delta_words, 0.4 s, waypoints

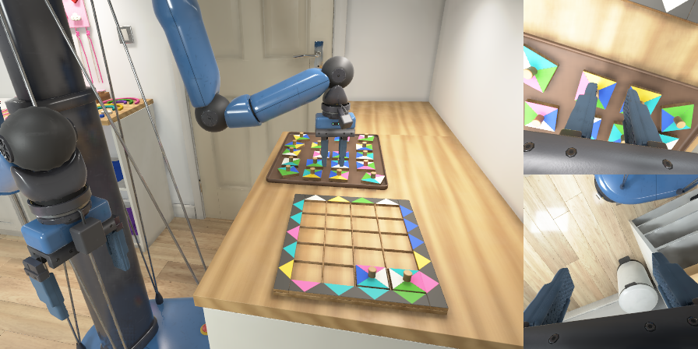R -266 346 373, 0 100 0, 49 0 87, 94. L 168 366 812, -1 100 -1, -99 -1 11, 33. Base. Camera 430, -2 44 90, 100 5 0

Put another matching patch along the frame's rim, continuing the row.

R right 0 L right 3 away 144 cw 1 B500500500
